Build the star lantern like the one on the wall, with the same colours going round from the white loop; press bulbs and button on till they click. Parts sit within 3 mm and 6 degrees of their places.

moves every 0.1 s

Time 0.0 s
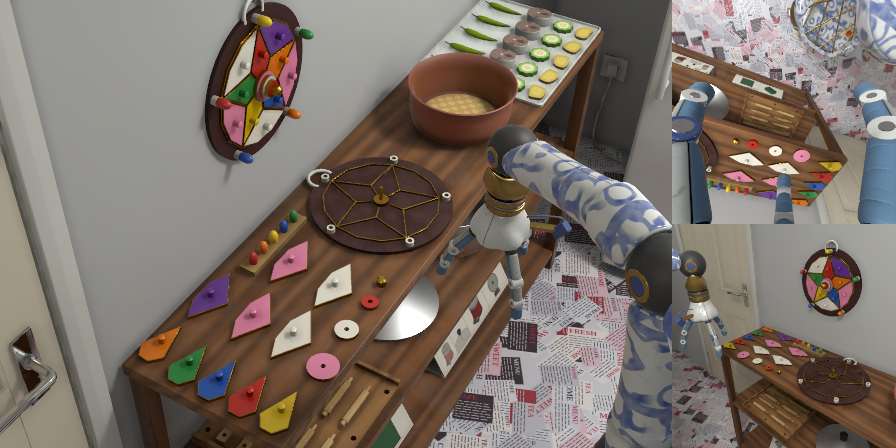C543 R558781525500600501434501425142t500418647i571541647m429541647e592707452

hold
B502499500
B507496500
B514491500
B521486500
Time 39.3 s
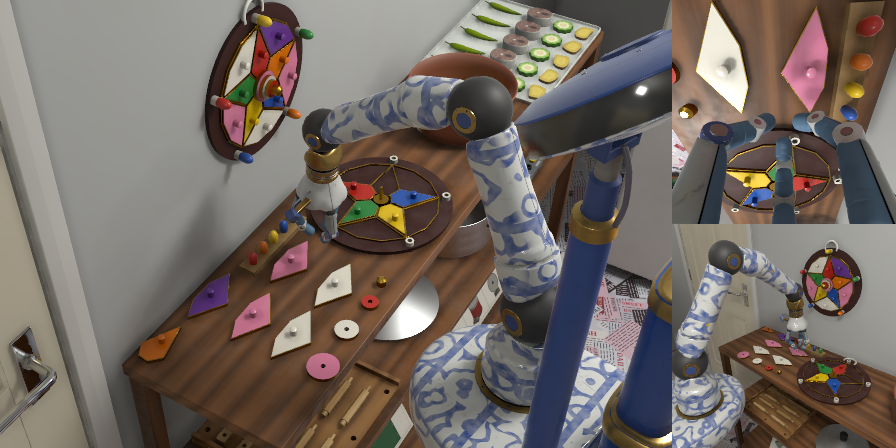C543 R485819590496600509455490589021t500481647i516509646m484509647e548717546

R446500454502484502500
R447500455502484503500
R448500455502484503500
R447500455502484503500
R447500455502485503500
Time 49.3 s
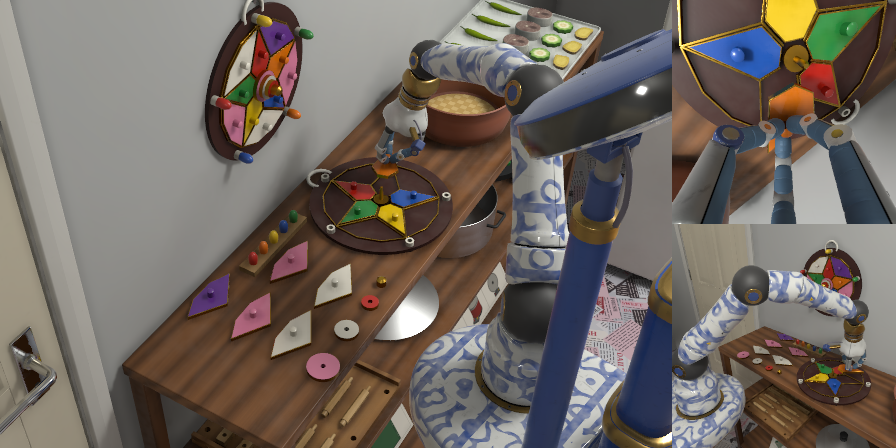C543 R524817646475597507408474530006t500492645i510505647m488506646e574729573

hold
hold
hold
hold
R500509499500500499500
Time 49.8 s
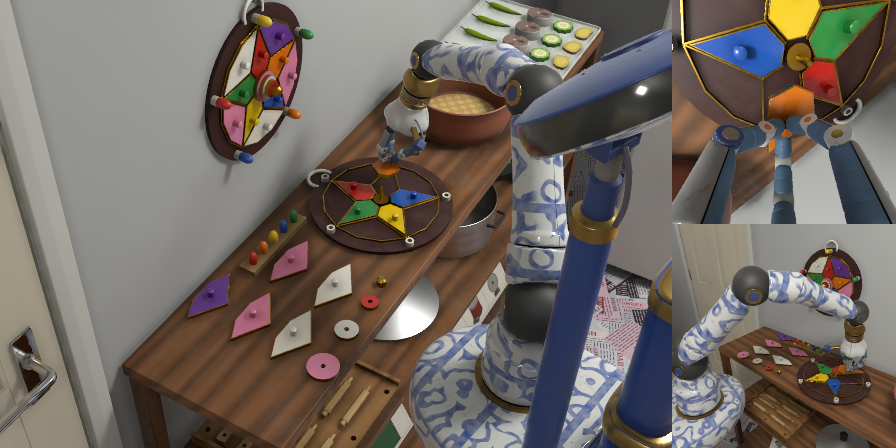C543 R525817646476597508408474530006t500492645i510505647m488506646e575729573

R499519499499500498500t500510495i482493490m518492490
R499522499
R500520499
R500514499
R500510500
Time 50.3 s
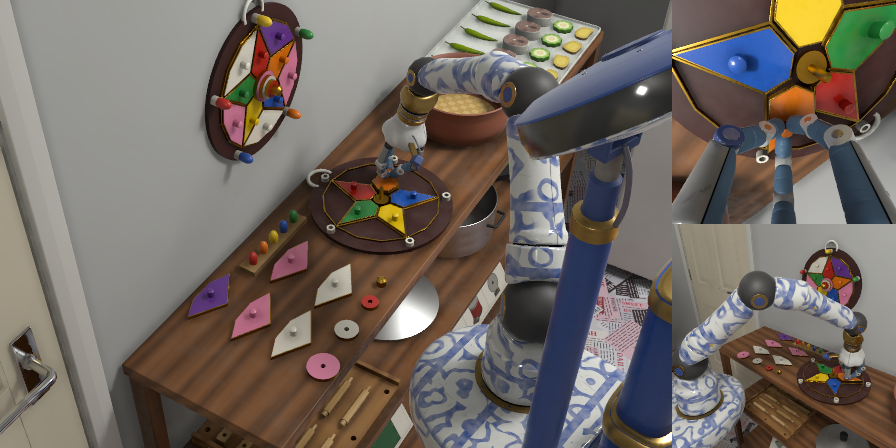C543 R524827646477597507408476531006t500492645i510506647m488506646e573732576

R500506500
R500504500t500507496i486495493m514494492
Rt500502499i495498498m505498498
R500499500t500499500i501500500m499500500
Rt500499500i501501500m499501500
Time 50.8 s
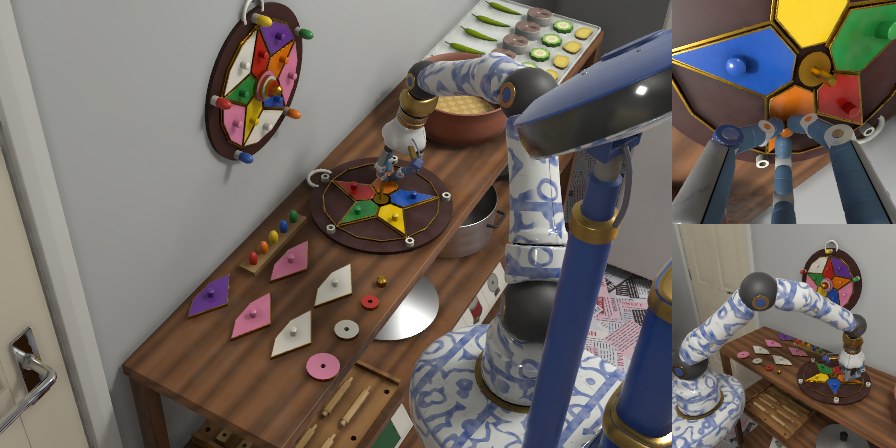C543 R524829646477597507408476531009t500491646i512506647m486507647e573733577

Rt500498500i501501500m499501500
R500498500t500498500i501501500m498501500
R500497500t500493500i504503499m496503499
Rt500493500
Rt500494501m498502500
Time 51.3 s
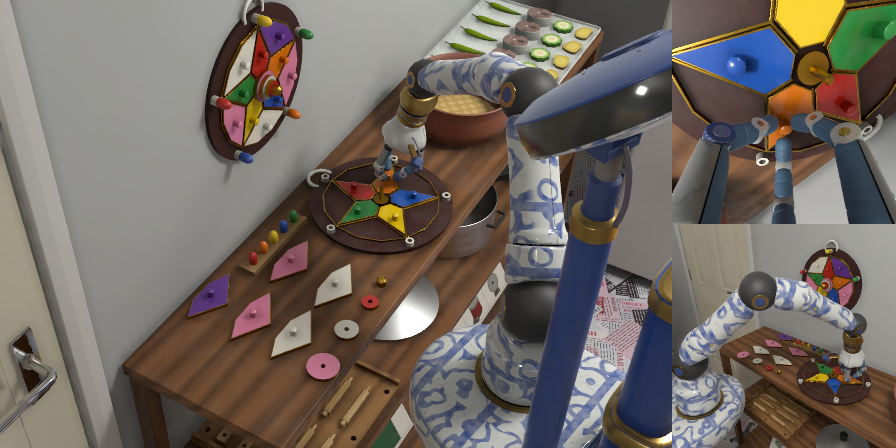C543 R524828646477597507408476531018t500485646i515508646m483509646e573733577

Rm500500501
Rt500498501
R500498500
R500492499
R499485496
R492481482500502499500
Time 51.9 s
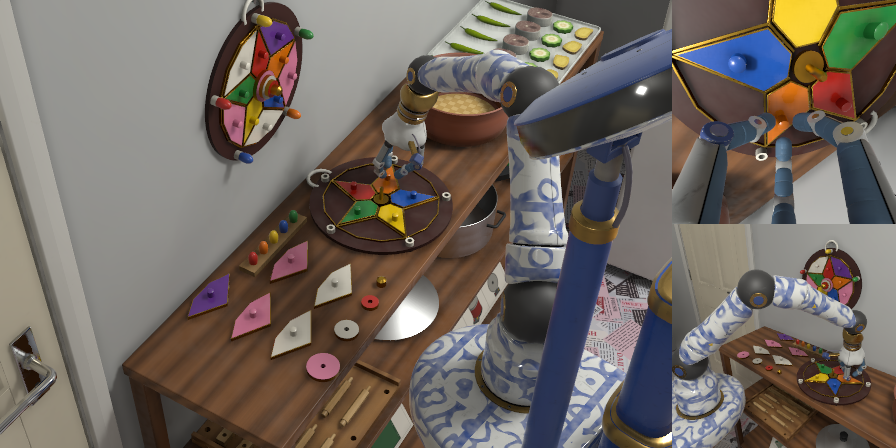C543 R524825645477597507408476531022t500481647i516510646m483509647e573731575

R483480465499506498500e494477474
R476485450499510497500
R473492442498512497500
R471497438497515496500
R471500438497517496500
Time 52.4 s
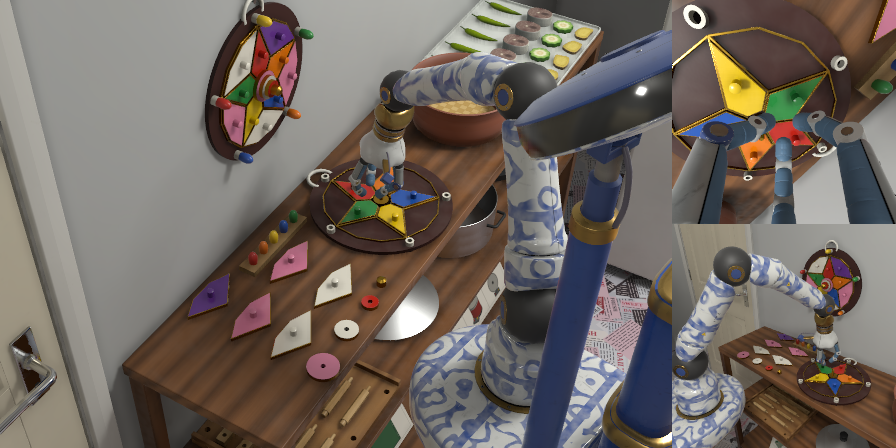C543 R512819619483598509414481548022t500481647i516510646m483509647e566718557

R470500437497518496500
R471499438496519496500
R471500438495520496500
R471500439495520496500
R471500439496520496500
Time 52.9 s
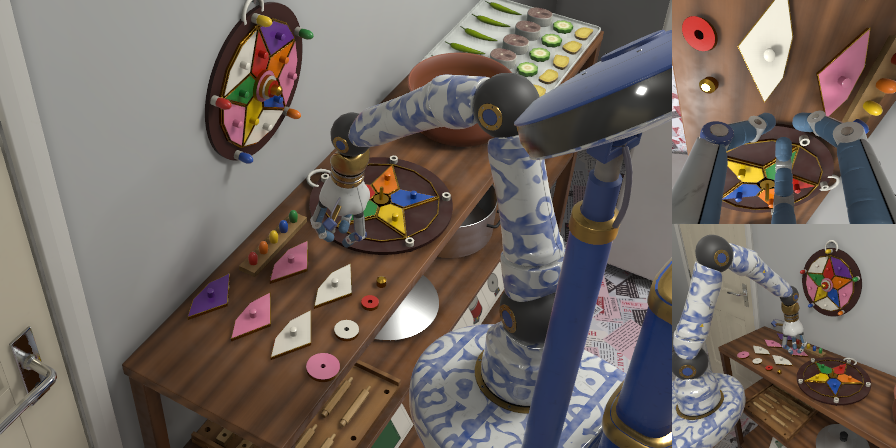C543 R496819585493599508436490576022t500481647i516510646m483509647e556713542

R471500440496519497500
R470500439495517497500
R471500440495515498500
R473502445496513499500
R478503451497511499500e485504497
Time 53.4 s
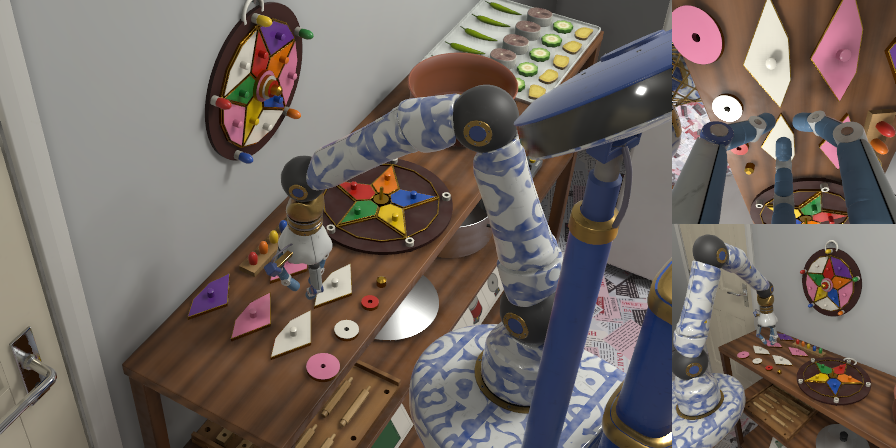C543 R482819556499600503459497591022t500481647i516510646m483509647e548713535

R484503465498507499500
R490501479499504500500
R495501491
hold
hold
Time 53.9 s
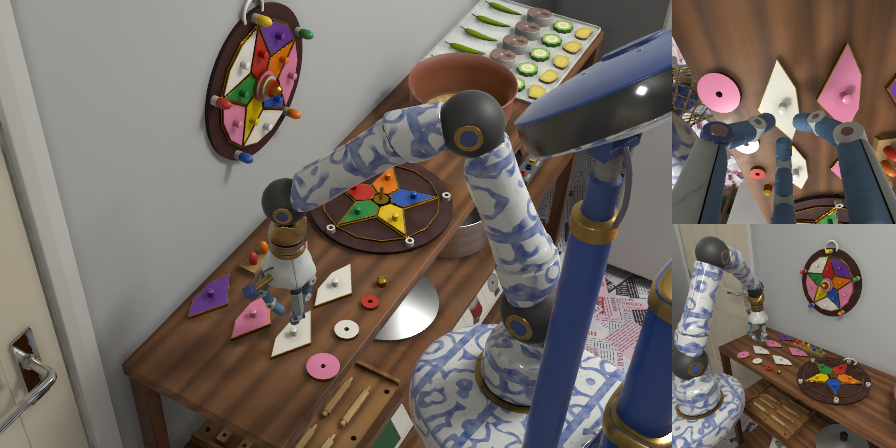C543 R475820542500600501468499595022t500481647i516510646m483509647e544714534

hold
R502511500
R503522500
R501524500
R500521499t500503500i498499500m503499500
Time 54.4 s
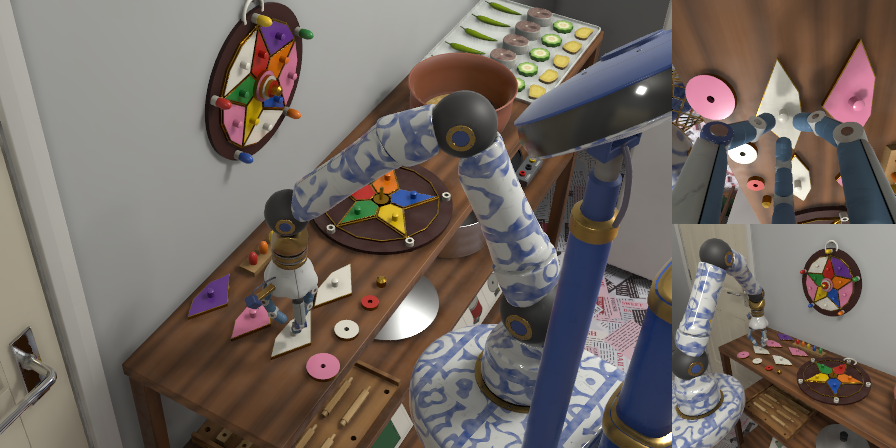C543 R476827542500600500468500595022t500481647i516510646m483509647e541716536

R501516499t500505500i496498500m505497500
R501510500t500506500
R500505500t500506500i496498501m505497500
Rt500505500i496498500m505497500
R500500500t500501500i496497500m505497500
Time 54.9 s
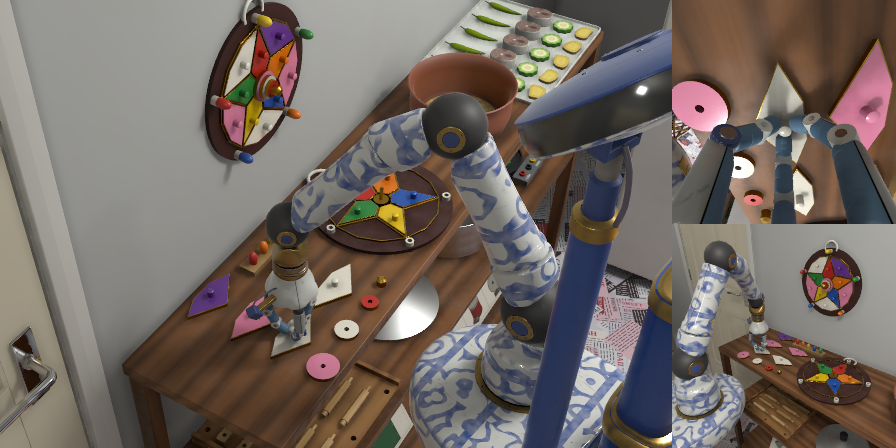C543 R476832542500600500468500595011t500487647i513508647m488506647e538717537

Rt500503498i497498498m504498498
R500501500499500500500t500508495i491494494m509495494
Rt500514493i485492490m514492490
Rt500514492i483490489m516491489
R500498500t500514493i484491490
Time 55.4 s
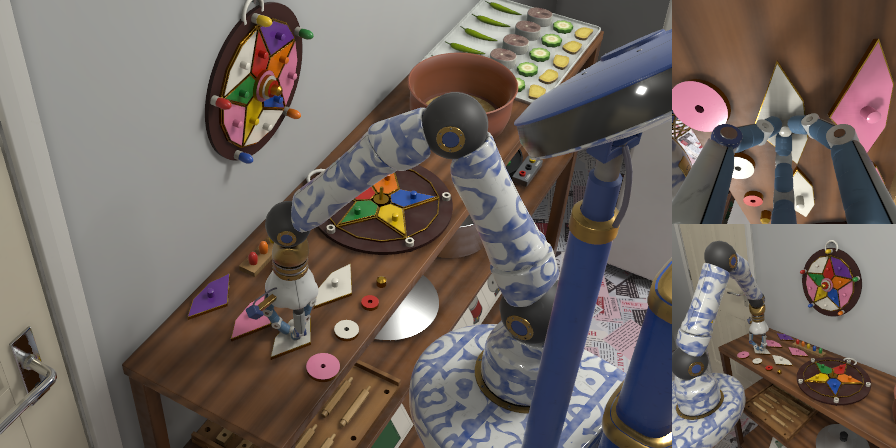C543 R476832542500600500468500595007t500489646i511507646m491505646e538718537

R500492500t500513493m515491490
R500485502
R502473509500498500500
R504465519500496500500
R509470537500494500500
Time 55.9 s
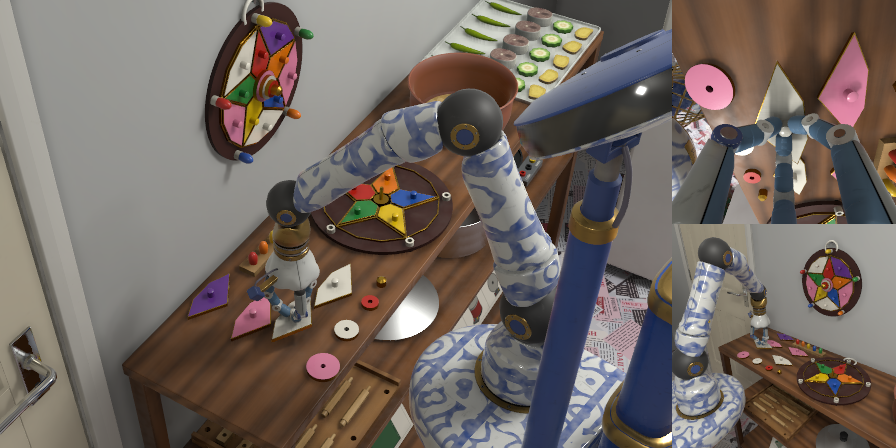C543 R477822546500600500466500594007t500489646i511507646m491505646e544714536

R512480553500490500500
R514491561500488500500
R515497563500486500500
R515500564500485500500
R515500564501484500500
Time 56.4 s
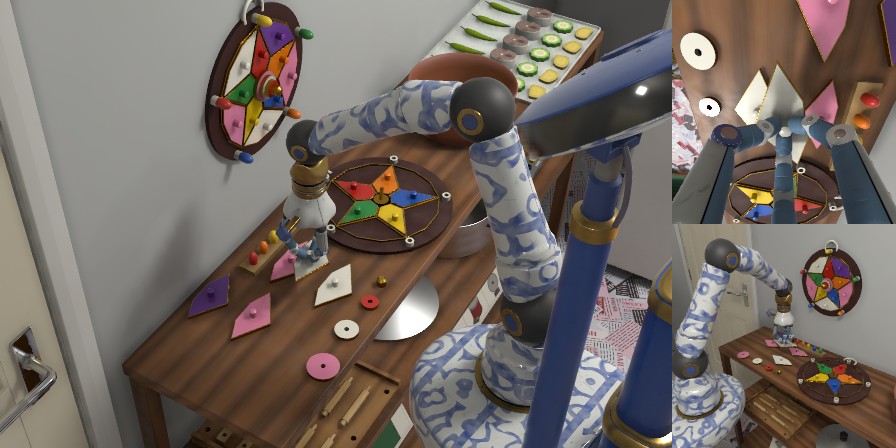C543 R484816574500600499448501585007t500489646i511507646m491505646e549716546

R514500564501484500500e505514532
R515500564501484500500
R515501564501485500500
R514502562501487500500
R513503557501489501500
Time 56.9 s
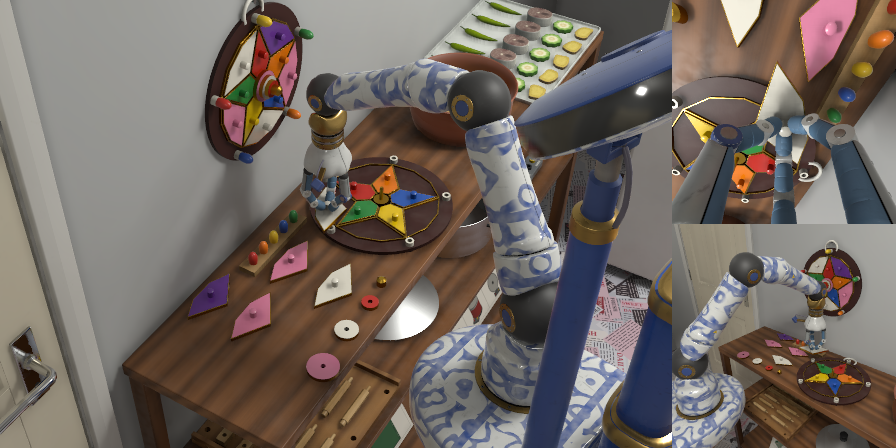C543 R493817612501600499424501565007t500489646i511507646m491505646e550726563

R511503548501492501500
R508502534501495500500
R504502520501497500500
R501501509
hold
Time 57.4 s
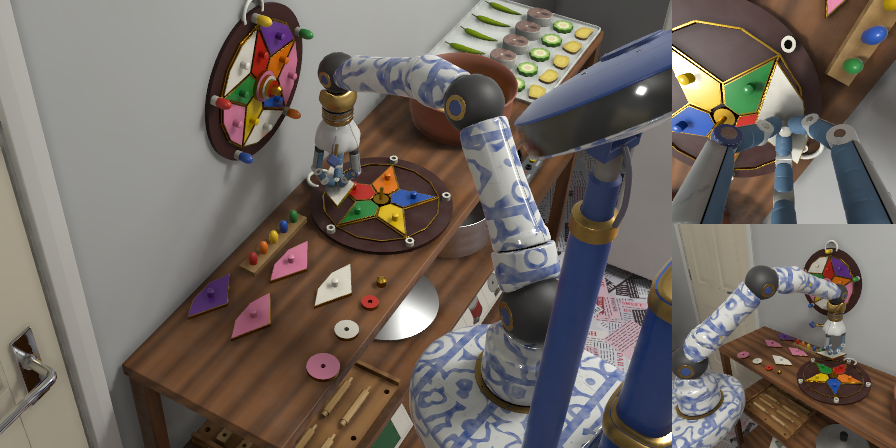C543 R497818629500600500419500558007t500489646i511507646m491505646e550733572

hold
hold
hold
R500509500
R500518500501501500500
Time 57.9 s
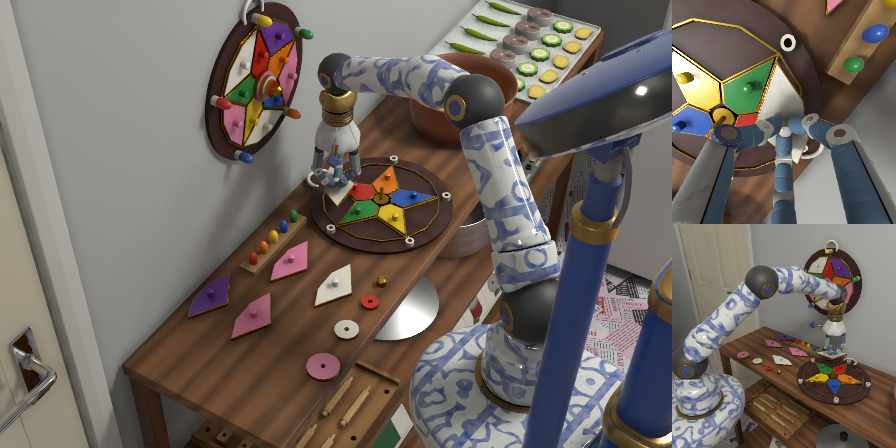C543 R497818629500600500419500558007t500489646i511507646m491505646e550733572

R500521500
R500519500500501500500
R500514500
R500510500
R501506499
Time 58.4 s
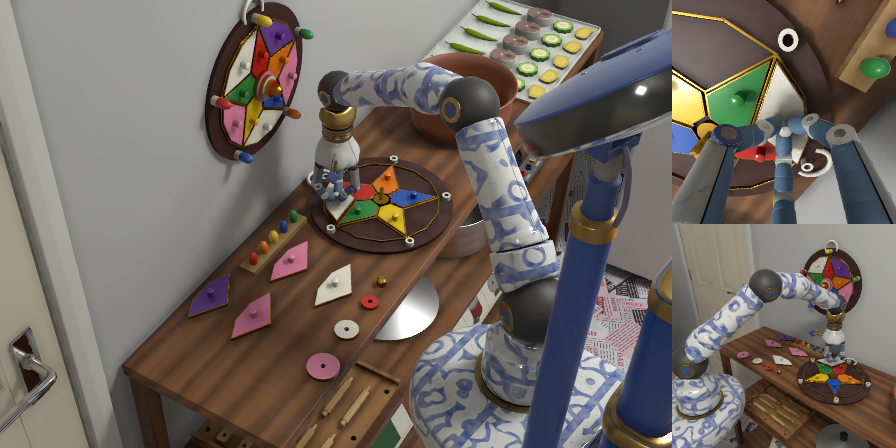C543 R497828629500600501419500559007t500489646i511507646m491505646e549736574

R500505500t500509495i488492493m511493493
R500502500t500503499i496497498m504497498
R500499500t500499500i501500500m499500500
R500498500t500499500i501501500m499501500
Rt500498500i501501500m499501500
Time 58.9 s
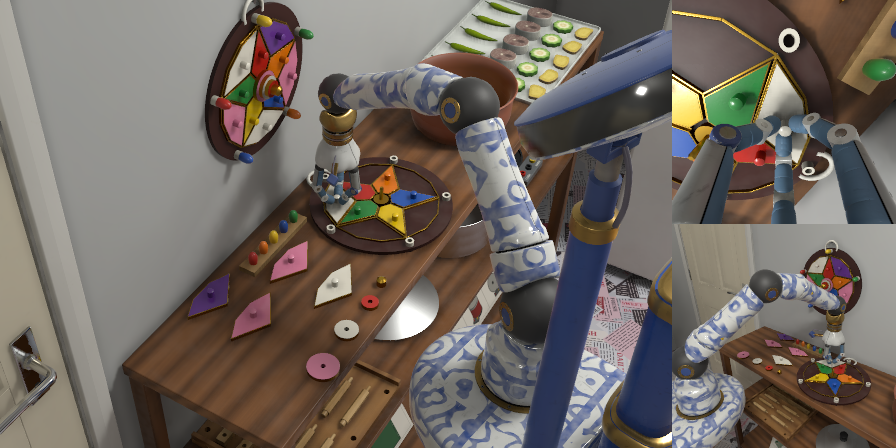C543 R497829629500600501419500559010t500488647i512507647m489506647e549736574

R500498500t500498499i502501499m498501499
R500497500t500495500i504502500m495503500
Rt500495500i504502500
Ri502501500
hold
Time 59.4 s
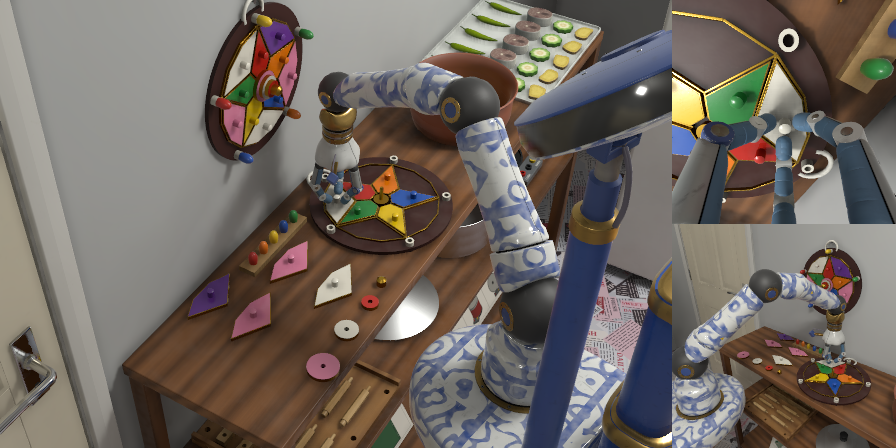C543 R497828629500600501419500559021t500482647i516510646m484509647e549736574

hold
R500492499
R498484496
R491479482500502500500
R483479466500504500500
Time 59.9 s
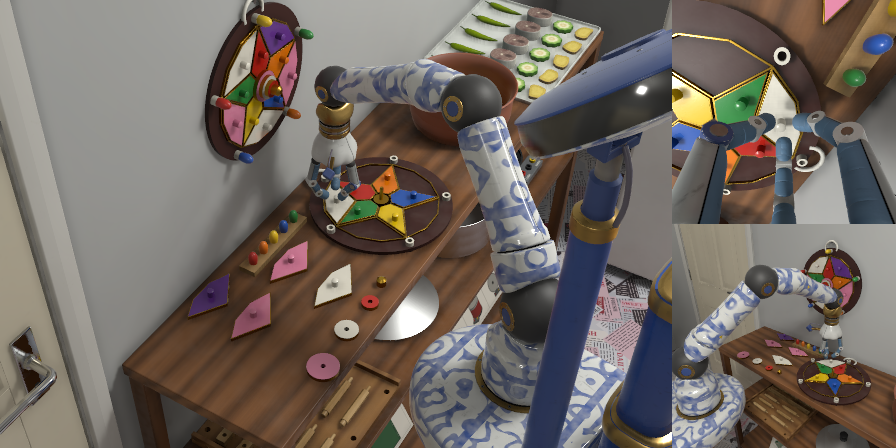C543 R494822624500600501421499561021t500481647i516509646m484509647e549733571

R475484452500507500500
R470492443499509499500e491484476
R469497439499511499500
R469499440499512500500
R468499439499512500500
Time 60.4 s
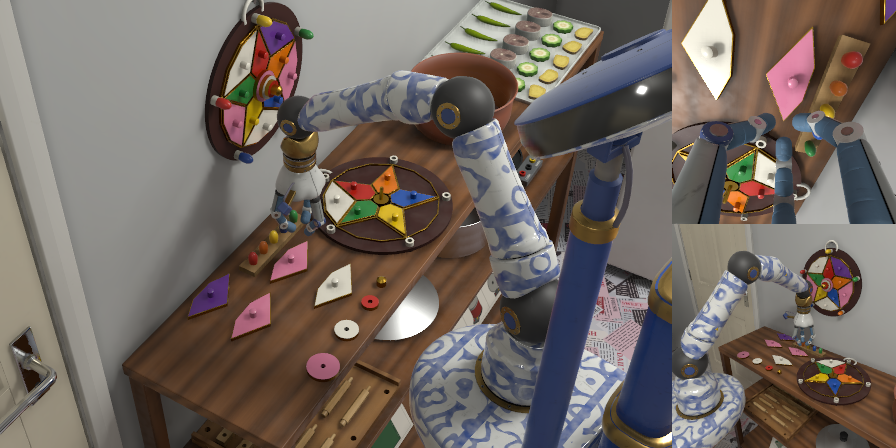C543 R478819593500600501433500575021t500481647i516509646m484509647e544724557

R469500440499512500500
R469500439500512500500
R470501440500511500500
R472501445499509500500
R475502452499507500500
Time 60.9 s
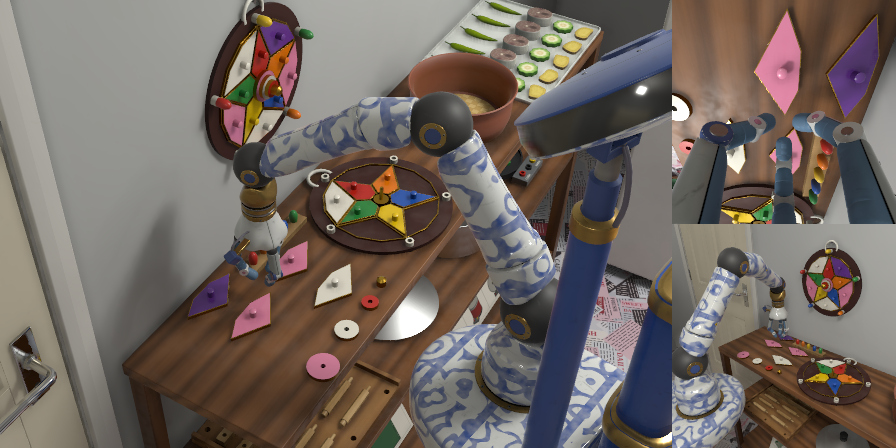C543 R463819564500600500448500586021t500481647i516509646m484509647e534723545

R482502466499504500500
R489502479500502501500
R495501490500501501500
hold
hold
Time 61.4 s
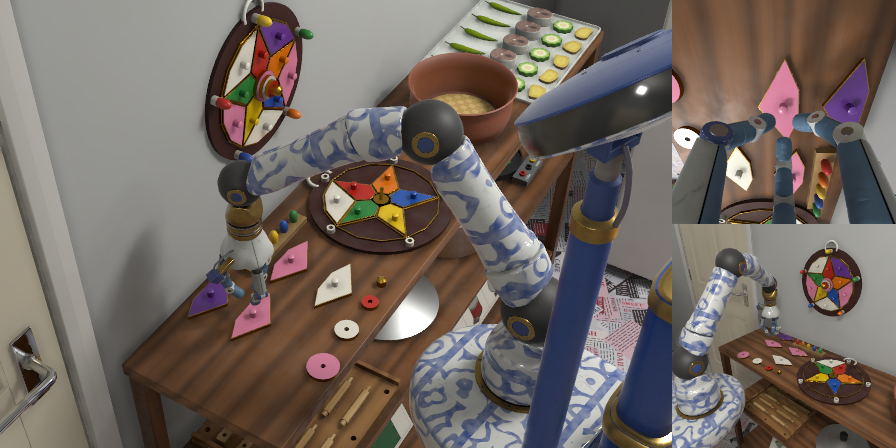C543 R457820553500600500452500588021t500481647i516509646m484509647e530723541

hold
R501512500e498505506
R502523500
R501524501
R501521500t500503500i499499500m503499500
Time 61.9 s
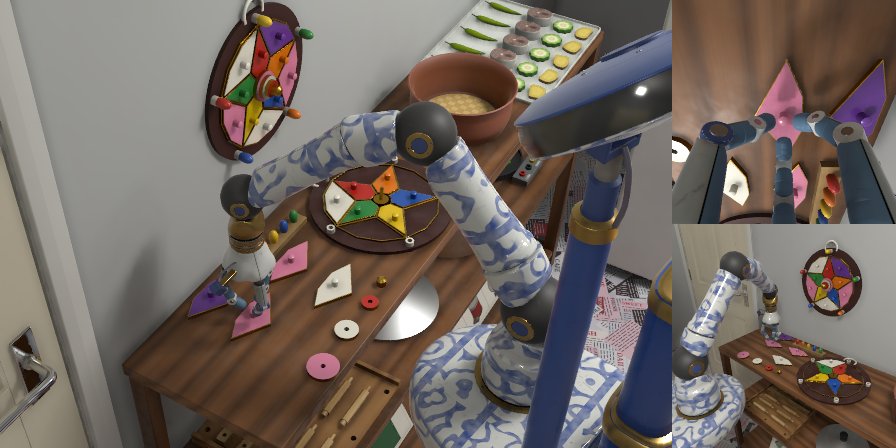C543 R458828553500600500452500588021t500481647i516509646m484509647e528726543

R500516500t500505500i497498500m505497500
R500510500
R501505500t500505500i497498501m505497500
Rt500505500i496498500m505497500
R500500500t500501500i496498500m504497500
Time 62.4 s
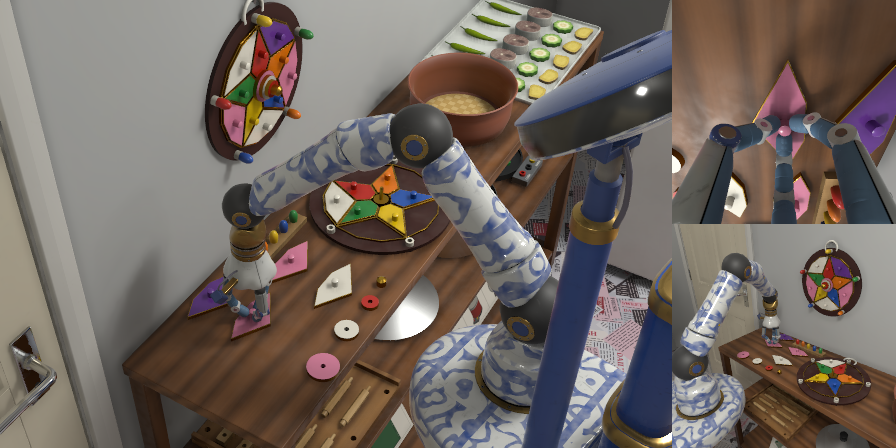C543 R458832553500600500452500588010t500487647i513507647m490506647e527727544

Rt500501499i499499499m501499499
Rt500506497i493496496m507496496
Rt500512494i488493492m512493492
R500499500t500515492i484491490m516491489
R500492500t500513493
R501482502500499500500
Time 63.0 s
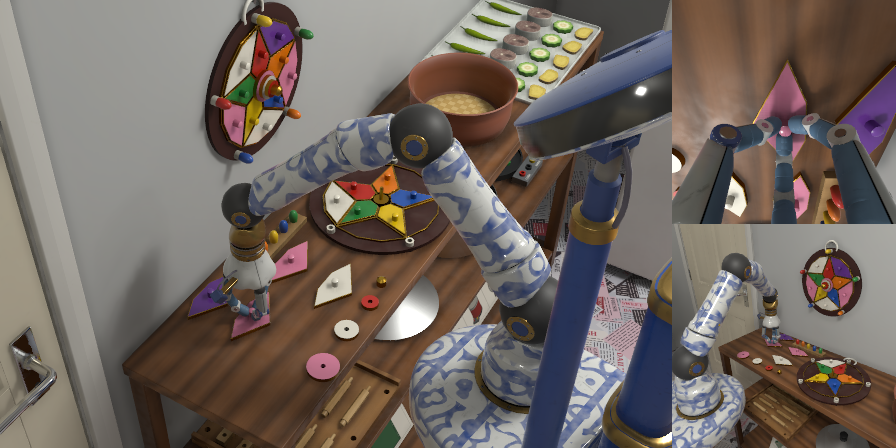C543 R458831553500600500452500588007t500489646i512507646m491505646e527727544

R509470509500493500500m515491491
R518463518499485500500
R532470532499473500500
R543482543500461500500
R547492546500454500500
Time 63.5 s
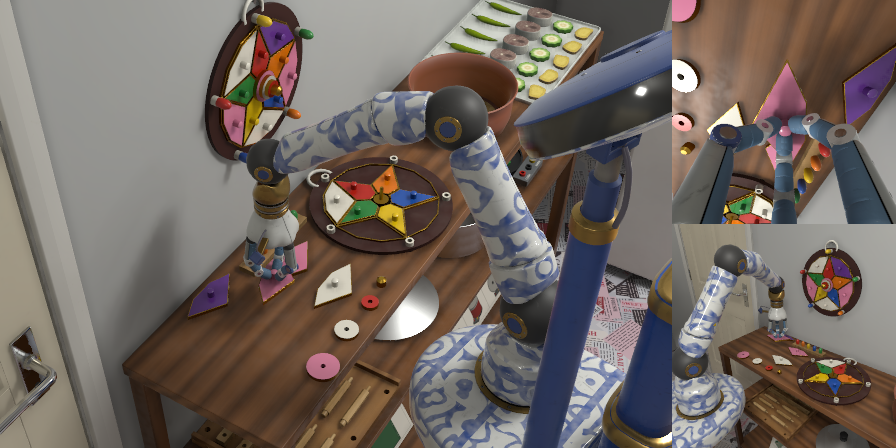C543 R470817566499600500422500563007t500489646i512507646m491505646e542719546

R546497545500451500500
R543500543500451500500
R543500543500451500500e529499517
R545500545500450500500
R547501546500451500500
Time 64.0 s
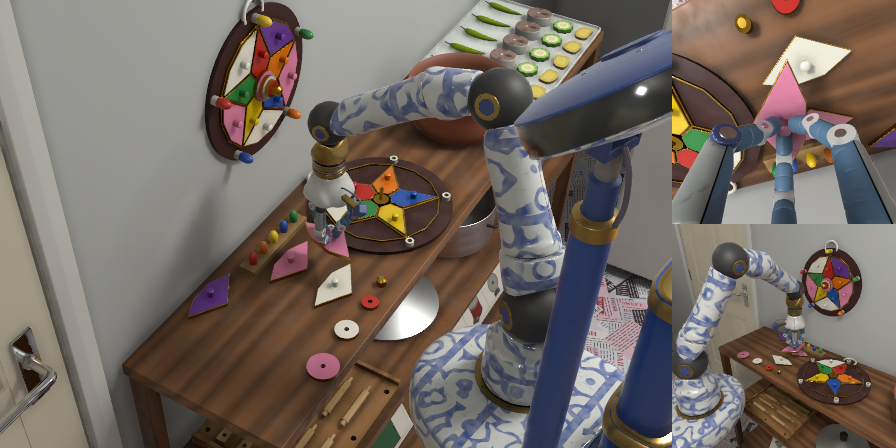C543 R492816587499600499401499486007t500489646i512507646m491505646e558717554

R544502543501458500500
R539503539501466500500
R529503529500478500500
R518502518500488500500
R508501508i485490491
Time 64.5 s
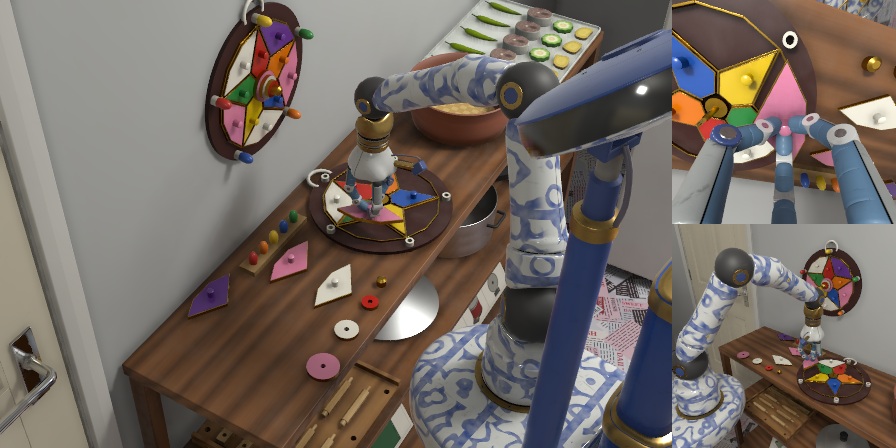C543 R513817607499600499427499432007t500489646i512507646m491505646e569720561

hold
hold
hold
R500499500
hold
R500499500
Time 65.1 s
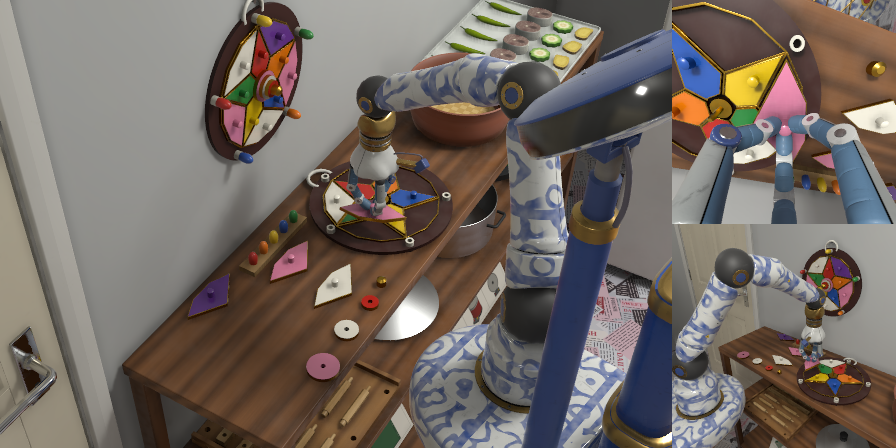C543 R514817609500600499429499430007t500489646i512507646m492505646e569720561

hold
hold
R500510500501501499500
R499520500501502499500
R499522500
R500519499
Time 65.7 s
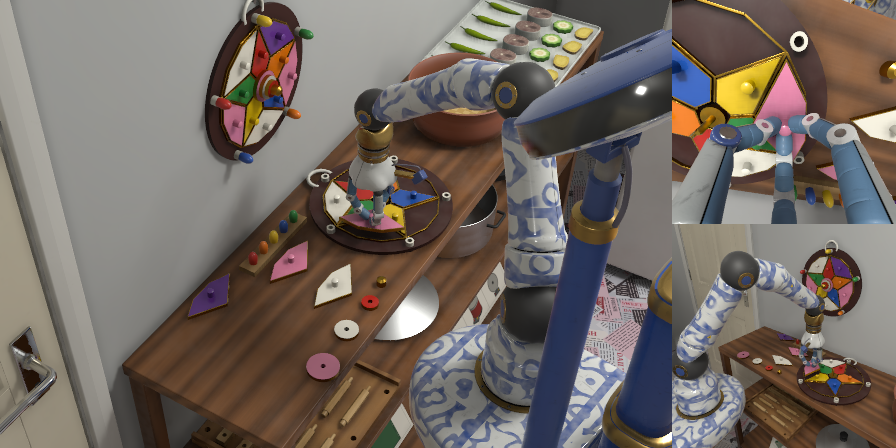C543 R514825609501600500427500431007t500489646i512507646m492505646e568722563

R501514499
R500510500
R500507500
R500504500t500509495i488492493m511494493
R500501500500500499500t500503499i496497498m504498498
